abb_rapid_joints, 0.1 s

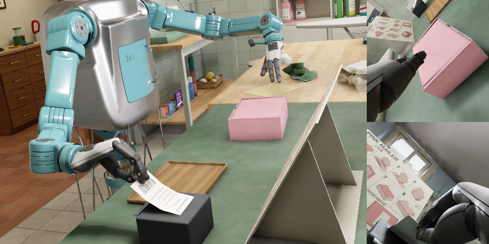R joints 13 36 50 64 96 -55 -78, 471 -662 127, 76 -2 -65, 65 -2 76, 0, tips 16 42 123, 21 53 125, 4 54 125. L joints 66 44 -59 77 96 -64 -60, 562 217 108, 16 -2 -99, -19 98 -5, 30, tips 56 -104 75, 27 -143 97, 4 -154 102. Torso joints 350. Base. Camera 933 -1423 501, -40 87 -29, 92 38 -13
T_ROB_R: MoveAbsJ [13.0,36.5,50.2,64.1,96.5,-55.1,-77.9], vmax, fine, tool0;
T_ROB_R: g_MoveTo 0.0;
T_ROB_R: Set_thumb [15.5,42.5,123.4];
T_ROB_R: Set_index [21.5,52.8,125.0];
T_ROB_R: Set_middle [4.0,54.3,124.5];
T_ROB_L: MoveAbsJ [65.9,43.5,-58.8,77.5,95.9,-64.3,-59.9], vmax, fine, tool0;
T_ROB_L: g_MoveTo 29.6;
T_ROB_L: Set_thumb [56.0,-103.8,74.5];
T_ROB_L: Set_index [26.8,-143.0,96.7];
T_ROB_L: Set_middle [4.5,-153.6,101.6];
Set_torso [349.6];
Set_base [0.0,0.0,0.0];

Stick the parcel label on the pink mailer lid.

T_ROB_R: MoveAbsJ [14.6,39.4,47.4,67.7,93.6,-53.4,-70.1], vmax, fine, tool0;
T_ROB_R: Set_thumb [16.5,55.5,118.4];
T_ROB_R: Set_index [20.5,42.1,121.1];
T_ROB_R: Set_middle [4.8,50.1,122.5];
T_ROB_L: g_MoveTo 29.7;
T_ROB_L: Set_thumb [55.8,-103.9,74.5];
T_ROB_L: Set_index [27.0,-142.6,97.4];
T_ROB_L: Set_middle [4.6,-152.9,102.2];
Set_base [0.0,-0.1,0.0];
